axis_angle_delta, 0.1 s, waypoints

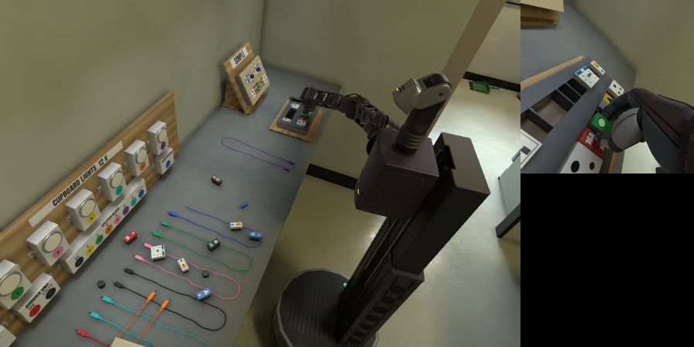R 353 -693 70, -1 -2 -100, -12 -99 2, 18, tips 12 25 104, 20 55 105, 5 55 105, -9 36 47, -18 35 43. Base. Camera 324 784 1026, 10 -71 -70, -97 -24 10

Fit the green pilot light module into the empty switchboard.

position: 0.0 0.1 0.2; gripper: 2.2; thumb: 0.0 -0.3 0.0; index: 0.0 0.3 0.0; middle: 0.0 0.3 0.0; ring: 0.0 0.0 0.0; little: 0.1 -0.1 0.1
base: 0.0 0.0 0.0
